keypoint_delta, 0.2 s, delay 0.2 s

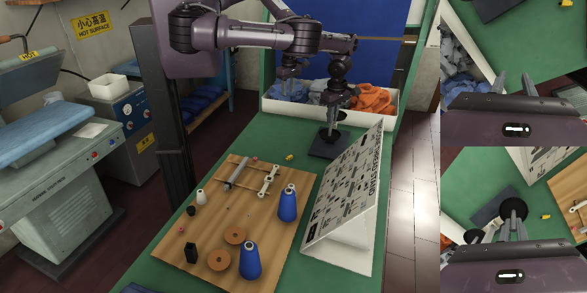R 386 575 965, 0 100 0, -86 0 -50, 11. L 262 555 1205, 0 100 0, -85 0 -53, 36. Base. Camera 756, -5 57 82, 100 9 0

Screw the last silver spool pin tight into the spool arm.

R500500499492500477509500525 L500500500 B500500500
